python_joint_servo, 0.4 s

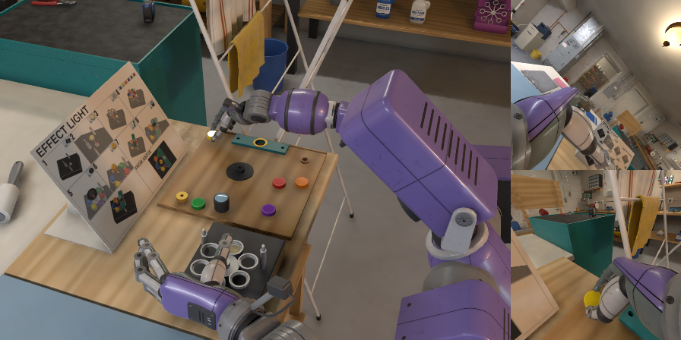R joints 113 49 -79 54 50 -49 95, 754 -460 44, 53 24 -82, 42 -91 1, 16, tips 15 25 124, 16 68 125, 6 43 66, -10 42 58. L joints 80 47 19 126 72 -81 97, 482 253 404, 47 -88 -8, -88 -47 -4, 96, tips 15 12 123, 21 -106 124, 4 -106 125, -13 -107 122. Torso joints 327. Base. Camera 210 722 986, 26 -72 -64, -94 -33 -1
right.servo_j([1.971, 0.852, -1.384, 0.934, 0.871, -0.848, 1.653])
right.gripper.move(0.016)
right.move_thumb(0.015, 0.025, 0.124)
right.move_index(0.016, 0.068, 0.125)
right.move_middle(0.006, 0.043, 0.066)
right.move_ring(-0.010, 0.042, 0.058)
left.servo_j([1.393, 0.827, 0.330, 2.200, 1.256, -1.419, 1.689])
left.gripper.move(0.096)
left.move_thumb(0.015, 0.012, 0.123)
left.move_index(0.021, -0.106, 0.124)
left.move_middle(0.004, -0.106, 0.125)
left.move_ring(-0.013, -0.107, 0.122)
torso.move(0.327)
base.move(0.000, 0.000, 0.000)

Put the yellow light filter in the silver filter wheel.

right.servo_j([2.040, 1.016, -1.426, 1.428, 0.806, -1.069, 1.859])
right.gripper.move(0.001)
right.move_thumb(0.017, 0.044, 0.119)
right.move_index(0.018, 0.049, 0.120)
right.move_middle(0.006, 0.044, 0.063)
right.move_ring(-0.010, 0.043, 0.056)
left.servo_j([1.394, 0.827, 0.330, 2.199, 1.256, -1.419, 1.690])
